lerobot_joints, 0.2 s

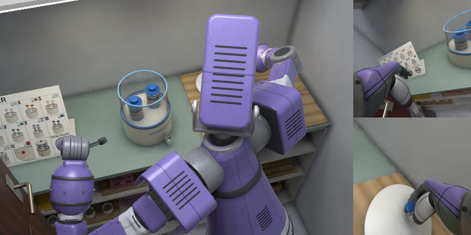R joints 84 68 -102 66 85 -19 15, 514 -508 53, 0 0 -100, 99 -14 0, 27, tips 15 26 125, 24 69 125, 6 68 125, -10 40 65. L joints 42 55 -8 131 52 -96 33, 426 266 280, 0 1 -100, -100 10 0, 96, tips 15 13 123, 21 -106 124, 4 -106 125, -13 -107 122. Torso joints 497. Base. Camera -299 445 1307, 48 -40 -78, -67 -74 -3
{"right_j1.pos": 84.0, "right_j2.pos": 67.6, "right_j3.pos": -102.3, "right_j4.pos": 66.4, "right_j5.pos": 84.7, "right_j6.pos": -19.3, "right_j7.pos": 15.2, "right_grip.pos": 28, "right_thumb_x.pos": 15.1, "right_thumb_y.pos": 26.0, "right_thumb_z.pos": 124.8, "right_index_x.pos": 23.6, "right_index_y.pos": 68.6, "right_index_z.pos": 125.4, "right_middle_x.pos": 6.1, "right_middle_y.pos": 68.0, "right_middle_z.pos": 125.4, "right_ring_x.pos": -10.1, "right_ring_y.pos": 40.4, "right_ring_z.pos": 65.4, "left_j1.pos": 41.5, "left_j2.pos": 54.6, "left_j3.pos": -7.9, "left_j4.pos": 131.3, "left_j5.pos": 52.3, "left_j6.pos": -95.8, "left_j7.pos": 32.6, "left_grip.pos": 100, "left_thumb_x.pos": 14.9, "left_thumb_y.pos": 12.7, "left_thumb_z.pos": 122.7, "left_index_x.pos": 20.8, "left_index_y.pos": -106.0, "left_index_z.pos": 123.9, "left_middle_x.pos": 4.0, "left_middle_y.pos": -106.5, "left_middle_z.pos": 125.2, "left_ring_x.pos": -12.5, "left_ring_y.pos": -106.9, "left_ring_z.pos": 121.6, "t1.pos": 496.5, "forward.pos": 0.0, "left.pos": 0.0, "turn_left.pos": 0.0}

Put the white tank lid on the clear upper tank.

{"right_j1.pos": 84.2, "right_j2.pos": 67.8, "right_j3.pos": -102.3, "right_j4.pos": 66.7, "right_j5.pos": 84.4, "right_j6.pos": -19.4, "right_j7.pos": 15.6, "right_grip.pos": 12, "right_thumb_x.pos": 16.9, "right_thumb_y.pos": 47.0, "right_thumb_z.pos": 118.5, "right_index_x.pos": 22.6, "right_index_y.pos": 60.6, "right_index_z.pos": 122.4, "right_middle_x.pos": 6.1, "right_middle_y.pos": 59.0, "right_middle_z.pos": 121.4, "right_ring_x.pos": -10.0, "right_ring_y.pos": 40.3, "right_ring_z.pos": 63.0, "left_j1.pos": 41.6, "left_j2.pos": 54.6, "left_j3.pos": -7.9, "left_j4.pos": 131.3, "left_j5.pos": 52.4, "left_j6.pos": -95.8, "left_j7.pos": 32.6, "left_grip.pos": 100, "left_thumb_x.pos": 14.9, "left_thumb_y.pos": 12.6, "left_thumb_z.pos": 122.7, "left_index_x.pos": 20.8, "left_index_y.pos": -105.9, "left_index_z.pos": 123.9, "left_middle_x.pos": 4.0, "left_middle_y.pos": -106.2, "left_middle_z.pos": 125.3, "left_ring_x.pos": -12.6, "left_ring_y.pos": -106.9, "left_ring_z.pos": 121.5, "t1.pos": 496.5, "forward.pos": -0.1, "left.pos": 0.1, "turn_left.pos": 0.0}
